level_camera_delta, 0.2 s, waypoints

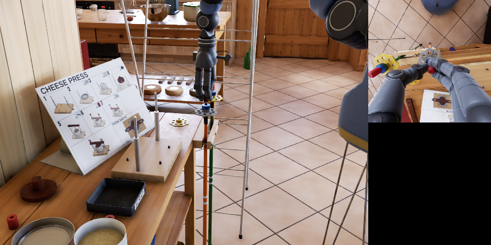R 74 464 1291, 0 100 0, -38 0 -92, 0, tips 0 -13 175, 15 5 176, -15 13 178. Base. Camera 630, -1 40 91, 100 1 0

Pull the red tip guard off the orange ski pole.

R500495500500500500500t500514494i500495498m500484493 B500500500
